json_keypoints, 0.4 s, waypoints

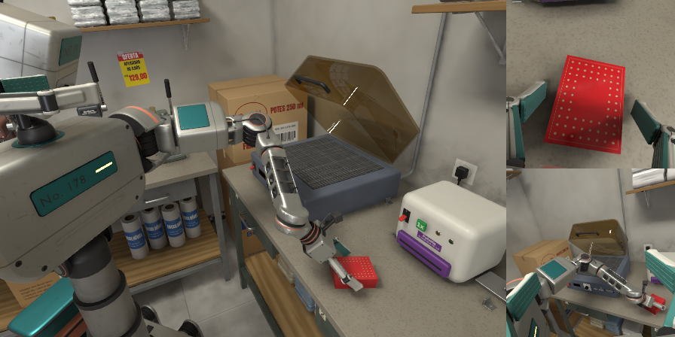R 308 -83 1534, 25 96 -7, 97 -26 -1, 144. L 709 310 917, 64 23 -73, 34 -94 0, 122. Camera 725 -390 1613, -36 81 -46, 93 37 -7
{"right": {"points": [277.4, -198.5, 1542.1, 228.6, -61.8, 1535.0, 387.1, -103.6, 1532.7]}, "left": {"points": [633.0, 282.0, 1004.9, 734.0, 243.3, 916.8, 685.0, 376.8, 916.8]}}

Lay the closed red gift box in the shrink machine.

{"right": {"points": [277.3, -198.2, 1542.1, 228.4, -61.6, 1534.9, 386.9, -103.3, 1532.7]}, "left": {"points": [632.8, 281.5, 1002.1, 727.1, 262.3, 914.1, 691.1, 357.9, 914.0]}}
